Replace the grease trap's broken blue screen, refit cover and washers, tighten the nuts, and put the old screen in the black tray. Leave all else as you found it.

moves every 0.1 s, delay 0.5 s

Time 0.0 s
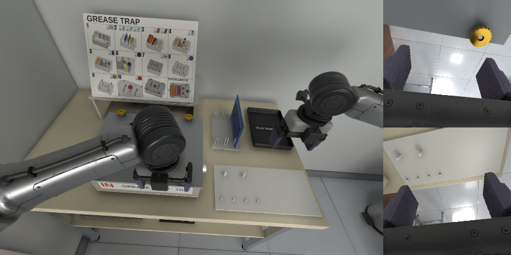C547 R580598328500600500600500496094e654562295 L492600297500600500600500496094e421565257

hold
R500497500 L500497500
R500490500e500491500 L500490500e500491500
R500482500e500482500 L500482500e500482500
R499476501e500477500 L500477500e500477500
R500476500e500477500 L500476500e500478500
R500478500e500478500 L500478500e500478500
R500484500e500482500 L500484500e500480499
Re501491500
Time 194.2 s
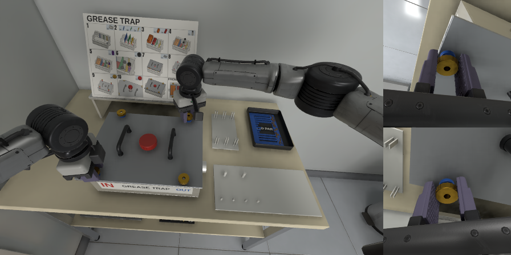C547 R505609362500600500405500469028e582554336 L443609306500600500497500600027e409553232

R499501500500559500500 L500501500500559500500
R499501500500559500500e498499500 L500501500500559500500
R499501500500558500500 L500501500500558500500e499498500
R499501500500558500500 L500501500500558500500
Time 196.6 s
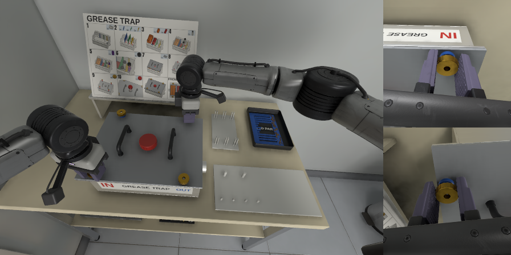C547 R505609362500600500507500400028e582556335 L443609306500600500402500522027e409553232

R500501500
R500500499500496500500 L500500500500495500500
R500500500500476500500 L500500500500475500500
R500500500500454500500 L500500500500454500500e500498502
R500500500500443500500 L500500500500443500500
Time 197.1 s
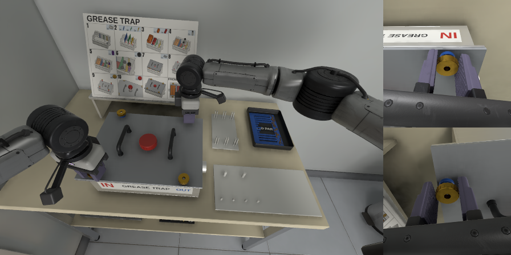C547 R505609362500600500506500400036e582557335 L443609306500600500403500523032e409553232

R500499500500441500500e501496500 L500499500500441500500
R500500500500441500500 L500500500500441500500
R500500500500441500500 L500500500500441500500
R500500500500441500500e500498500 L500500500500441500500
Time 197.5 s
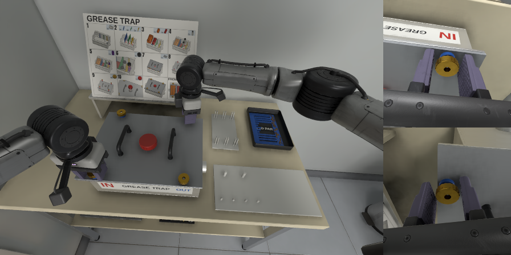C547 R505610362500600500530500405036e582557335 L443609306500600500400500498036e409553232

R500500500500441500500 L500500500500441500500
R500500500500441500500 L500500500500441500500
R500500500500441500500e501498500 L500500500500441500500
R500499500500441500500 L500500500500441500500
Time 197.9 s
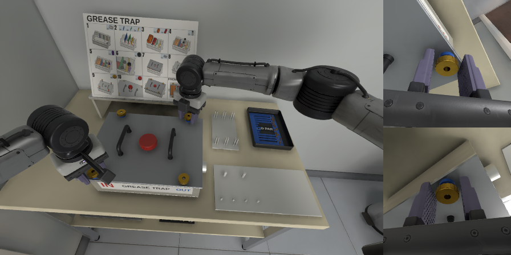C547 R505609362500600500592500462036e582556335 L443609306500600500437500423036e409552232

R500499500500441500500 L500500500500441500500
R500500500500441500500e501498500 L500500500500441500500
R500500500500441500500 L500500500500441500500
R500500501500441500500 L500500500500441500500
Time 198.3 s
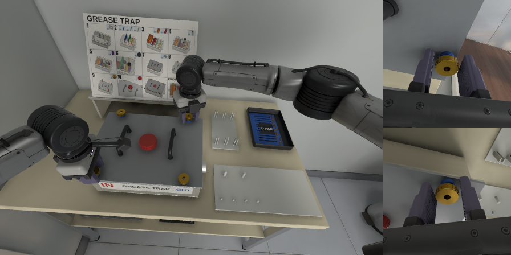C547 R505609362500600500589500546036e582556335 L443609306500600500519500402036e409552232

R500501500500441500500e499499500 L500500500500441500500e500498502
R500500500500441500500 L500500500500441500500
R500500500500441500500 L500499500500440500500
R500500500500441500500e500499500 L500500500500441499500
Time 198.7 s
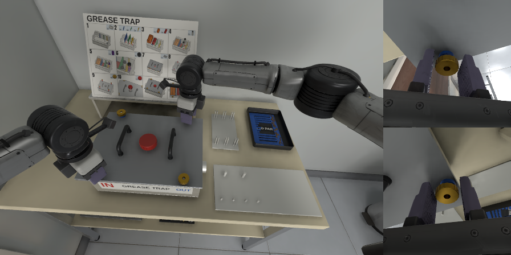C547 R505609362500600500521500598036e582555335 L443609306500600500587500451036e409553232

R500500500500441500500 L500500500500441500500
R499500500500441500500 L499500500500441500500
R500500500500441500500e501500500 L500500500500441500500
R500500500500441501500 L500500500500441500500
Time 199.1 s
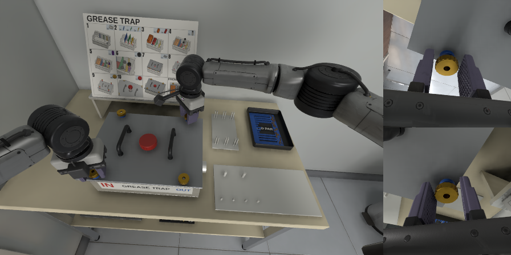C547 R505609363500600500439500579036e582554335 L443609306500600500593500536036e409552232

R500500500500441500500e501496500 L500500500500441500500
R500500500500441500500 L500500500500441500500
R500499500500445500464 L500500500500445500464
R500500500500465500500 L500500500500465500500
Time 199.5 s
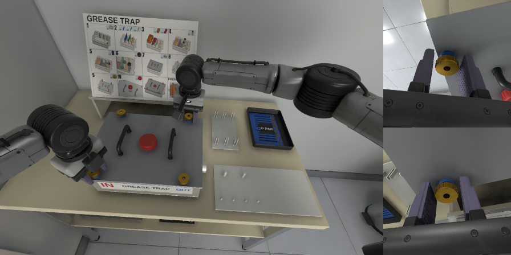C547 R505609362500600500400500504036e582555335 L443609306500600500532500595036e409553232

L500500500500487500500
R500500500500498500500 Le499496499
L500500500
hold
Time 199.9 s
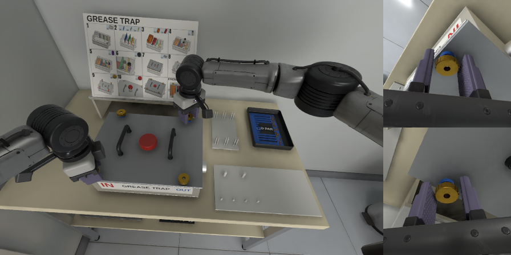C547 R505609362500600500433500426036e582554335 L443609306500600500448500586036e409553232

R500500500500504500500 L500500500500504500500
R500500500500524500500 L500500500500525500500
R500500500500547500500e500498500 L500500500500547500500
R500500500500557500500 L500500500500557500500
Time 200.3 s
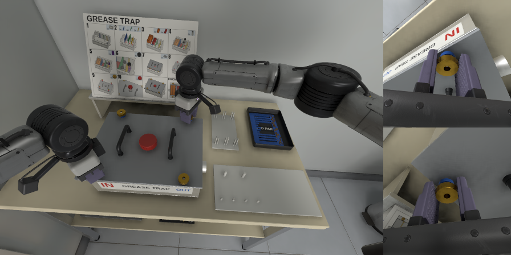C547 R505609362500600500449500414028e582554335 L443609306500600500431500573027e409553232

R500500500500559500500 L500500500500558500500
R500500500500559500500e501501500 L500500500500559500500
R500500500500559500500 L500500500500559500500
R500500500500559500500 L500500500500559500500
